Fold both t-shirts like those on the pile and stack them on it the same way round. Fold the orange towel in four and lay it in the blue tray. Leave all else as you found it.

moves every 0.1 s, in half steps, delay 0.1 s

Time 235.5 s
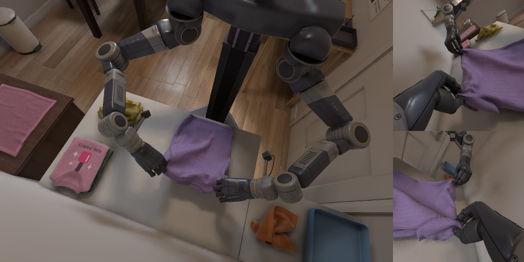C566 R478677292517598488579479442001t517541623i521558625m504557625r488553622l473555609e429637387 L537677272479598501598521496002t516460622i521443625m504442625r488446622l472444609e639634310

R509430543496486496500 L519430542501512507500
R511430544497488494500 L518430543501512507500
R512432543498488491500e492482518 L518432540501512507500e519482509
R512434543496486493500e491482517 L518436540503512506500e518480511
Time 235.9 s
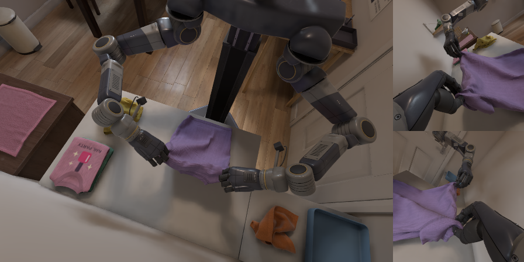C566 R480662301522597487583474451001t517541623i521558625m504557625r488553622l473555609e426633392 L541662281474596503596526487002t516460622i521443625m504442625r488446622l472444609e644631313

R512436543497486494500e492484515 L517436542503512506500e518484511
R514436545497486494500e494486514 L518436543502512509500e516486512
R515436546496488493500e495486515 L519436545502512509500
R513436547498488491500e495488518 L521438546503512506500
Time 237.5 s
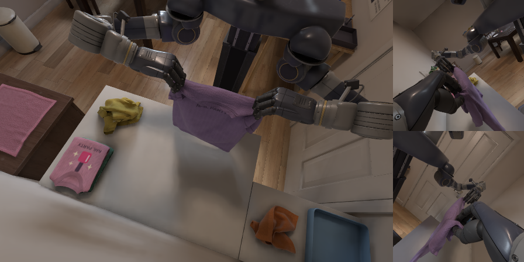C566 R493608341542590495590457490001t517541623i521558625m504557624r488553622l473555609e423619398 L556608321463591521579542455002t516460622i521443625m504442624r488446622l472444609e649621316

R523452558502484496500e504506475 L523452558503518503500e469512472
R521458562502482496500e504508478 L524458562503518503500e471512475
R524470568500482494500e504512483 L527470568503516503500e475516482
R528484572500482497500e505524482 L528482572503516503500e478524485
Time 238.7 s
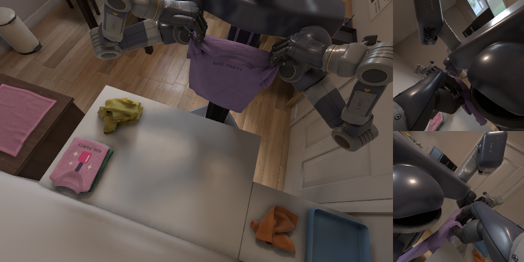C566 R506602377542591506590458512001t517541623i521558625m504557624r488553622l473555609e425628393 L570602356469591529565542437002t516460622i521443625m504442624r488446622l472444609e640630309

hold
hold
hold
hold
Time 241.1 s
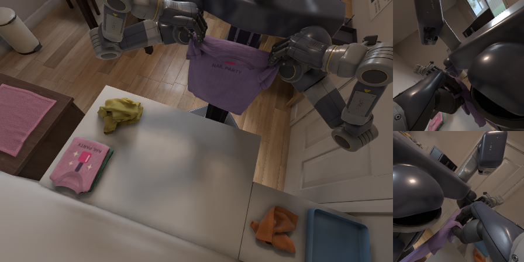C566 R506602377542591506590458512001t517541623i521558625m504557624r488553622l473555609e425628393 L570602356469591529565542437002t516460622i521443625m504442624r488446622l472444609e640630309

hold
R501528501499500501500 L500528503499500499500
R501558501498500504500 L500558503497500497500
R501570504500500506500e513556520 L500572503496500496500e502562526
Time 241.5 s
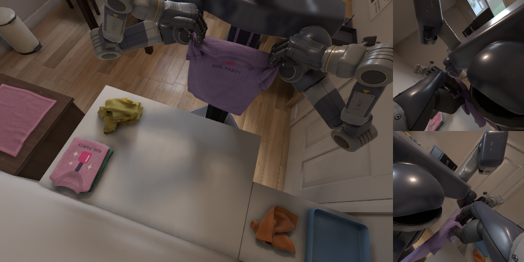C566 R506606377541591505590458512001t517541623i521558625m504557624r488553622l473555609e426634394 L570606356470591529565542437002t516460622i521443625m504442624r488446622l472444609e640636311

R501570504500500506500e514554525 L500570503496500496500e501562531
R501570504498500507500e517556522 L503570503496500496500e497564532
R501570501498500507500e522558521 L503570503494500497500e491566535
R501570501500500506500e526560522 L500570503494500497500e490566539
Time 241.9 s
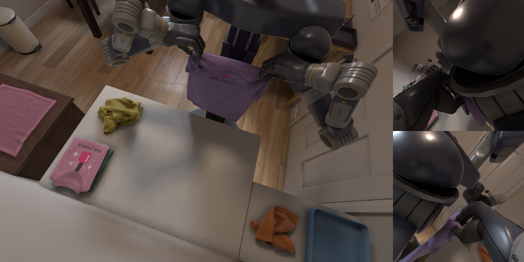C566 R506622377537593505592463512001t517541623i521558625m504557624r488553622l473555609e430646399 L570622356473593527566538436002t516460622i521443625m504442624r488446622l472444609e639651318

R501570501500500506500e531560525 L500568503496500496500e487566545
R501568501498502507500e535560530 L500568500496498496500e484566550
R500568500498506507500e532548544 L499570499496496496500e493560563
R497568494498508507500e524532559 L497570494494492497500e507546572
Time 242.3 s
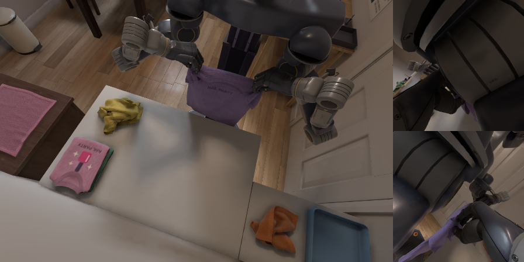C566 R506637376533594505593466511001t517541623i521558625m504557624r488553622l473555609e437659407 L569638355475594524568534435002t516460622i521443625m504442624r488446622l472444609e636665330

R495566488500508506500e517516566 L496566490494492497500e514536574
R494566484498508504500e514506563 L494566484496492496500e512526570
R490564480497508506500e509498557 L492564480496492496500e511520566
R488562475498508507500e508496544 L491562476493490495500e513510559
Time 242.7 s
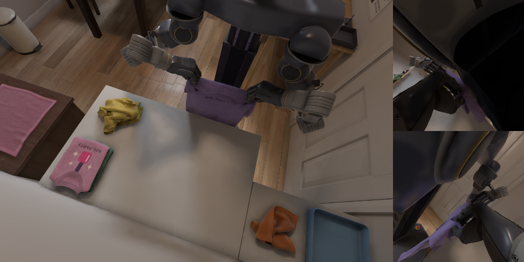C566 R505653373530595502595470506001t517541623i521558625m504557624r488553622l473555609e440661420 L568653352477595520573531439002t516460622i521443624m504443624r488446622l472444609e638672346

R489562473500510506500e516508529 L489560473493490495500e518500549
R487558468500512506500 L486558467496488496500e525490537
R486554464498514507500 L485556462496486496500e532480523
R483550458498516507500 L483550458496484496500e527480508
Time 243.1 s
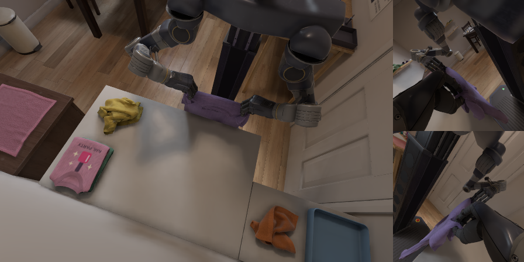C566 R502666366526597500597474498001t517541623i521558625m504557624r488553622l473555609e444664425 L565666345479597515579526444002t516460622i521443624m504443624r488446622l472444609e643671355

R481544452500516506500 L482544454496484496500e508492500
R480540448500516506500 L478540449496484496500e495502491
R478536447500516506500 L477536448497484497500
R477532445500516506500 L477532445497484497500
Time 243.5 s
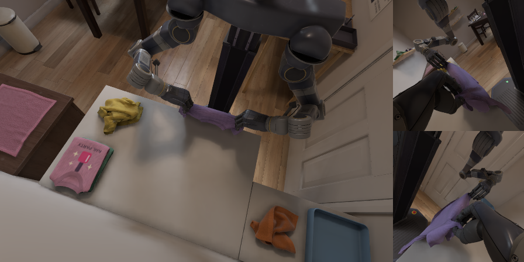C566 R498676355522598497597478486001t517541623i521558625m504557624r488553622l473555609e445666422 L561676334481598511586522453002t516460622i521443624m504443624r488446622l472444609e643670353

R477526442500516506500 L477528442496484496500
R479522441500516506500 L476522441496484496500
R477518440500516506500 L474516439496484496500
R476512438498514504500 L474512439497486497500e479502459
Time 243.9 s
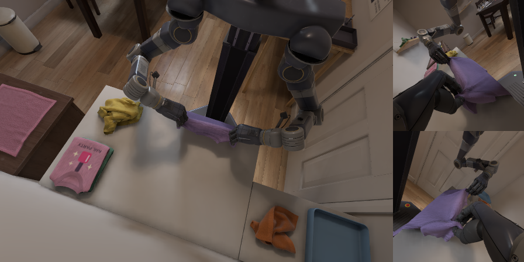C566 R493682342518598496595482475001t517541623i521558625m504557624r488553622l473555609e444666415 L556682321484598507591518463002t516460622i521443624m504443624r488446622l472444609e640670345

R475508437500510503500 L476508438497490500500
R475508437501510501500 L475508437499490501500
R475508437499510501500 L475506437499490499500
R475506437499510501500 L475506437499490499500
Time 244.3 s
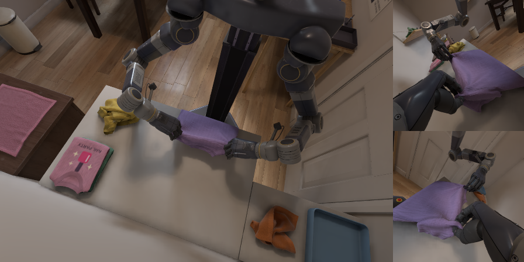C566 R487685327516599495593484467001t516541623i521558625m504557624r488553622l473555609e441664405 L550685307484599505594517471002t516460622i521443624m504443624r488446622l472444609e636669336

R475504437499510501500 L475506437499490499500
R476504438499510501500 L475506437500490500500
R475504437499510501500 L475504437499490501500e482478457
R476504435500510503500 L475502437497490500500
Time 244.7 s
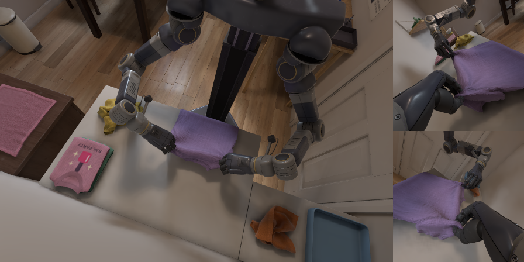C566 R481686313515599494590484460001t516541623i521558625m504557624r488553622l473555609e439660395 L544686292485599504596516478002t515460622i521443624m504443624r488446622l472444609e631665326

R475502437500508503500 L477502437499492499500
R476502438500508500500 L475502437499492499500
R475502437500510500500e498474450 L475502437497490500500
R475502437499510501500e498472450 L475502437497490500500
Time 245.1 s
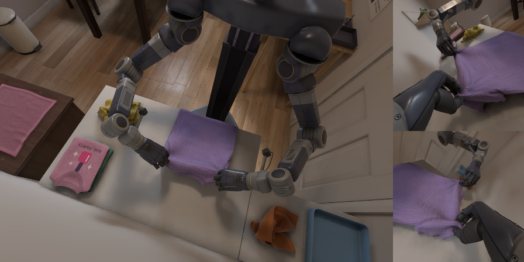C566 R476687298514599494588485454001t516541623i521558625m504557624r488553622l473555609e439655384 L539687277486599503598515484002t515460622i521443624m504443624r488446622l472444609e626661317

R476500438499508501500 L476500438500492500500
R477500437499508501500 L475498437500492500500
R477498440500508503500 L477498440499492499500
R486498464500506503500 L486500464497494500500e481480479
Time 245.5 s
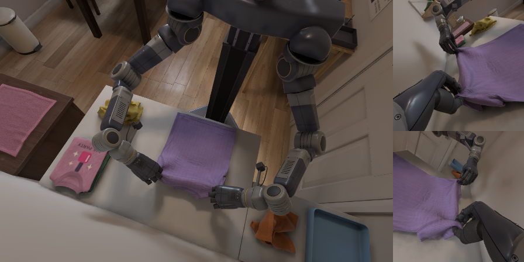C566 R470687284512599493585486449001t516541623i521558625m504557624r488553622l473555609e441650372 L533687263486599502599514491002t515460622i521443624m504443624r488446622l472444609e618656309

hold
hold
hold
hold
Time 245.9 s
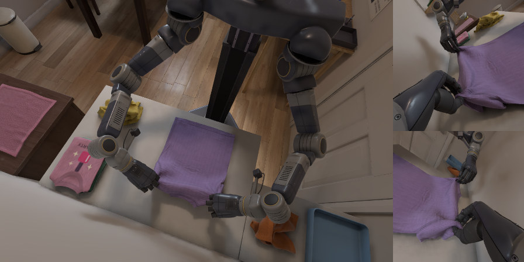C566 R469687281511599493584486447001t516541623i521558625m504557624r488553622l473555609e441649372 L532687260486599501599514492002t515460622i521443624m504443624r488446622l472444609e618655308

hold
R500500500 L500500500
R500500500
L501498501
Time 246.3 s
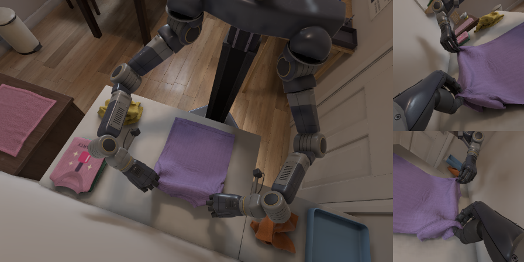C566 R469687281511599493584486447001t516541623i521558625m504557624r488553622l473555609e441649371 L532688260486599501599514492002t515460622i521443624m504443624r488446622l472444609e618655308

hold
hold
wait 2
R504516513501498501500 L504516513500502497500
R509532522503498503500 L509532524500502494500
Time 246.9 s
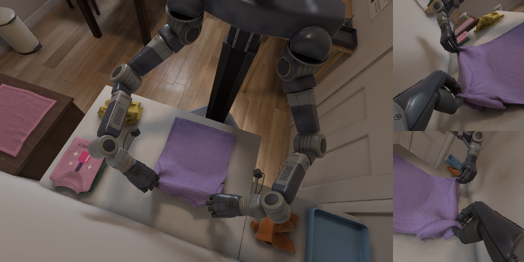C566 R469689281511599493584487448001t516541623i521558625m504557624r488553622l473555609e441650372 L533689260486599501599514492002t515460622i521443624m504443624r488446622l472444609e618655308

R510538526503498506500 L511538530499502493500
R510536526504496507500 L510536532499504493500
R510536529504496507500e498510513 L509536530499504493500
R509536527504498507500 L507536531499502490500
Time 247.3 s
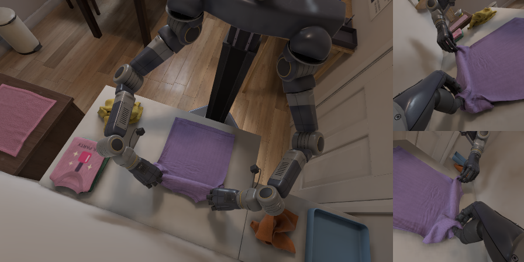C566 R471697287506600496586493449001t516541623i521558625m504557624r488553622l473555609e442654376 L535697267492600501599508490002t515460622i521443624m504443624r488446622l472444609e620659312

R507538523505500509500 L506538527499502487500
R508538520507500510500 L505538523499502487500
R505524512504498507500 L504524513499500493500
hold
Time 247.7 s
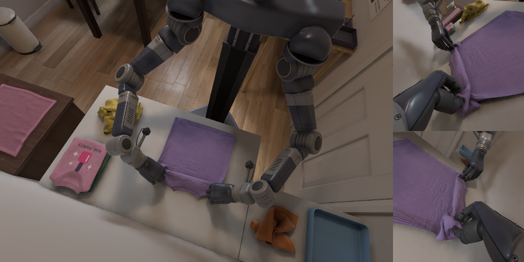C566 R472705291500600500586500450001t516541623i521558625m504557624r488553622l473555609e442656378 L536705271499600500599501489002t515460622i521443624m504443624r488446622l472444609e620662314

L501500501
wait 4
R500498503
hold
hold
R501498501
hold
R499498493500502500500 L499498493
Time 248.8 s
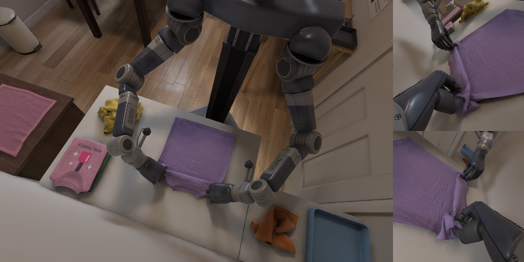C566 R472705291500600500587500450001t516541623i521558625m504557624r488553622l473555609e442656377 L536705271499600500599501489002t515460622i521443624m504443624r488446622l472444609e620662314

R493496477499504499500 L493496477500498500500e487484482
R487496465497504497500 L489496464500496503500e483482478
R486496461497504497500 L488496460500496506500
R486496461497504497500 L488498460500496506500
